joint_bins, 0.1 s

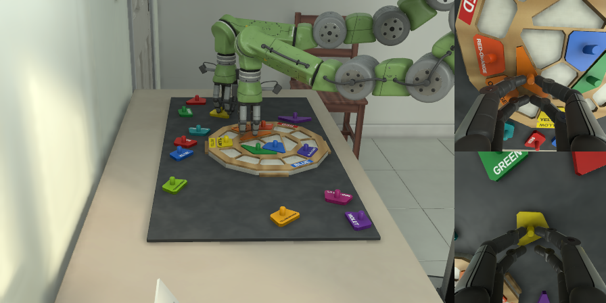R joints 0 50 21 23 142 115 -118, 689 -200 35, 0 1 -100, -18 -98 -1, 11, tips 18 -13 146, 18 15 147, -18 14 147, -18 -15 147. L joints -22 26 42 37 131 133 75, 592 -7 45, 0 0 -100, -21 98 0, 11, tips 19 13 146, 18 -13 146, -18 -8 144, -18 7 143. Torso joints 644. Base. Camera 430 1423 632, 14 -90 -42, -99 -16 2

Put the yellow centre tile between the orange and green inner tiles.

128 128 128 128 128 128 128 0 128 136 124 128 117 122 128 117 122 128 139 122 128 128 129 128 128 129 128 32 128 130 128 128 126 128 128 125 129 128 131 129 128 128 128 128
